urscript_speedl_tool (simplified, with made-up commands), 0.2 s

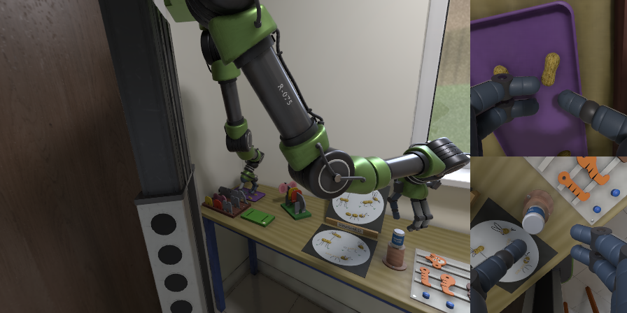R 487 418 578, 0 100 0, 12 0 -99, 43, tips 0 -31 146, 12 30 147, -12 30 147. L 27 577 1171, -2 100 -1, -86 -3 -51, 16, tips 0 17 129, 12 -16 130, -12 -16 131. Base. Camera 1381, -3 27 96, 100 9 0

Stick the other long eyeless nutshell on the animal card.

right: speedl(in_tool([0.000, 0.000, 0.000, 0.00, 0.00, 0.00]), a=5)
right: rq_move(167)
right: set_thumb([0.000, 0.000, 0.000])
right: set_index([0.000, 0.000, 0.000])
right: set_middle([0.000, 0.000, 0.000])
left: speedl(in_tool([-0.004, -0.007, 0.042, 0.12, -0.01, -0.07]), a=5)
left: rq_move(223)
left: set_thumb([0.000, 0.000, 0.000])
left: set_index([0.000, 0.000, 0.000])
left: set_middle([0.000, 0.000, 0.000])
set_base([0.000, 0.000, 0.00])
